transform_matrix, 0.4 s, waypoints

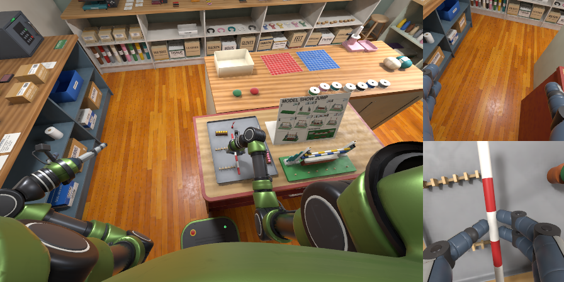R 489 -212 82, 15 -10 -98, -9 -99 9, 7, tips 0 -13 145, 12 11 147, -12 11 146. L 420 400 408, 81 14 -58, 17 -98 0, 126, tips 0 75 145, 12 -74 147, -12 -74 147. Base. Camera 100 -10 904, 51 -8 -86, -16 -99 0
right matrix: 0.984 -0.094 0.153 0.489 -0.078 -0.991 -0.105 -0.212 0.162 0.091 -0.983 0.082; gripper: 0.007; thumb: 0.000 -0.013 0.145; index: 0.012 0.011 0.147; middle: -0.012 0.011 0.146
left matrix: 0.567 0.175 0.805 0.420 0.102 -0.985 0.142 0.400 0.818 0.001 -0.576 0.408; gripper: 0.126; thumb: 0.000 0.075 0.145; index: 0.012 -0.074 0.147; middle: -0.012 -0.074 0.147
base: 0.000 0.000 0.000

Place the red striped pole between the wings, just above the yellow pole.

right matrix: 0.843 -0.527 0.111 0.448 -0.507 -0.846 -0.166 -0.357 0.182 0.083 -0.980 0.153; gripper: 0.000; thumb: 0.000 -0.005 0.142; index: 0.012 0.005 0.144; middle: -0.012 0.005 0.144
left matrix: 0.567 0.175 0.805 0.419 0.101 -0.985 0.142 0.400 0.818 0.001 -0.576 0.408
